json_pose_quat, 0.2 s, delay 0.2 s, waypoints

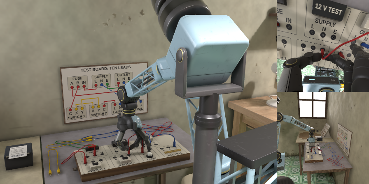R 566 51 894, -3 2 -100, -2 -100 -2, 4, tips 0 -16 159, 30 95 177, 0 12 161, -30 94 176. Camera -469 645 1519, 82 -51 -27, -53 -85 0
{"arm": {"position": [0.566, 0.051, 0.894], "rotation": [0.008, -1.000, 0.010, 0.017], "gripper": 0.004, "thumb": [0.000, -0.016, 0.159], "index": [0.030, 0.095, 0.177], "middle": [0.000, 0.012, 0.161], "ring": [-0.030, 0.094, 0.176]}}

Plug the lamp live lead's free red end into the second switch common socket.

{"arm": {"position": [0.566, 0.051, 0.883], "rotation": [0.008, -1.000, 0.009, 0.023], "gripper": 0.000, "thumb": [0.000, 0.000, 0.149], "index": [0.030, 0.094, 0.177], "middle": [0.000, -0.012, 0.144], "ring": [-0.030, 0.095, 0.176]}}
